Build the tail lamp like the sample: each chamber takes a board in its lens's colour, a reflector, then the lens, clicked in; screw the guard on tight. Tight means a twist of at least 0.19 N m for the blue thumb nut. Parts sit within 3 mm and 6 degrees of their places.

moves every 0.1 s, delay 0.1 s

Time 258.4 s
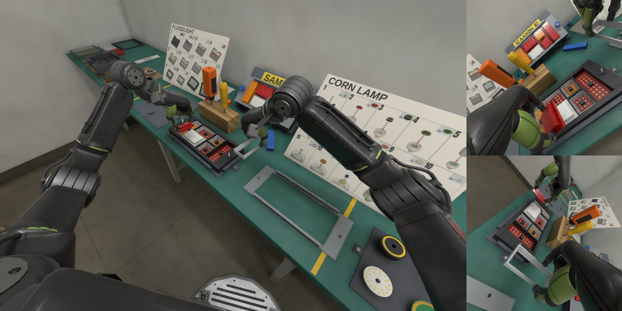C549 R517601356517598510431505572024t515520624i515574625m506545563r490542556l478542551e586580293 L457600378500600501427500432026t515483624i515429625m506455563r490457556l478459551e410590305 E512548

R454515520
R456516519501499501500e458493510
R466518514501499500500t500511498r500501499e470490507
R480518508501499500500e484491504
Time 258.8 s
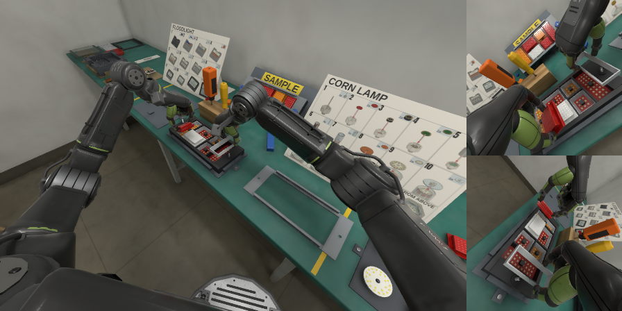C549 R497609364517598510429505570024t515520624i515574625m506545563r490542556l478542551e567578299 L457601378500600501427500432026t515483624i515429625m506455563r490457556l478459551e411591305 E512548

R493513504e494496502
hold
R501500499500500501500
hold
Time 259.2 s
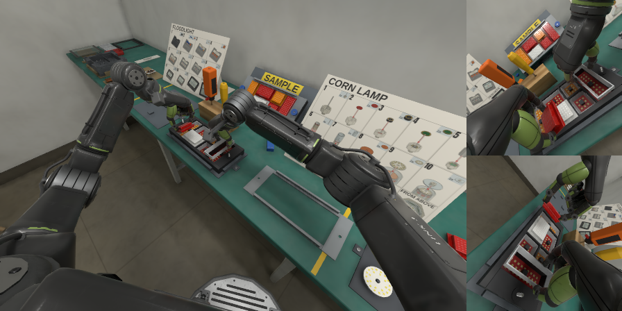C549 R493614366517598511428505570024t515520624i515574625m506545563r490543555l478542551e563576300 L457601377500600501427500432026t515483624i515429625m506455563r490457556l478459551e411590305 E512548

hold
hold
L501499499
R503498499 L502499499
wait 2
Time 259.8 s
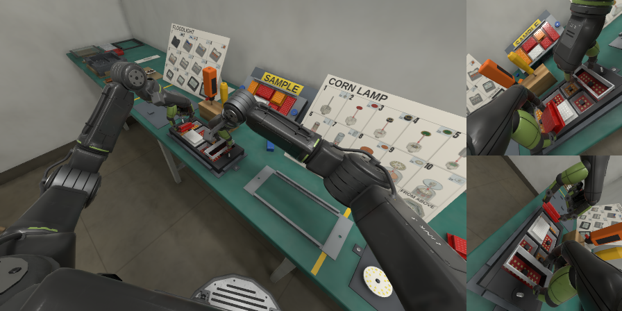C549 R494614366517598510428505570024t515520624i515574625m506545563r490543555l478542551e563576300 L458601378500600501427500432026t515483624i515429625m506455563r490457556l478459551e411590305 E512548

R500499499
hold
R501499498500500501500
R502500497500500503500
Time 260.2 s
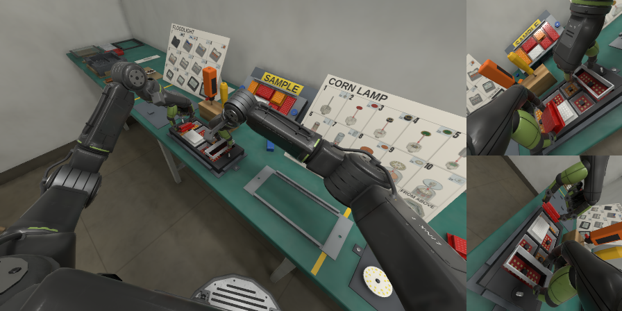C549 R494614366517598510428505570024t515520624i515574625m506545563r490543555l478542551e563576300 L458601378500600501427500432026t515483624i515429625m506455563r490457556l478459551e411590305 E512548

R503502496500500504500e508501499
R502504496500500503500e506499500
R502504498e504497500
R500504500e500497501
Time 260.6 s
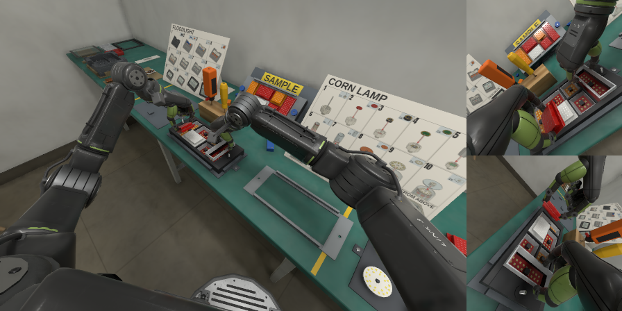C549 R494616365513599510428502570024t515520624i515574625m506545563r490543555l478542551e566577299 L458601378500600501427500432026t515483624i515429625m506455563r490457556l478459551e411591305 E512548

R500503502e498497501
R500502503e497497501
R501502503e498496501
R501503503e498496501
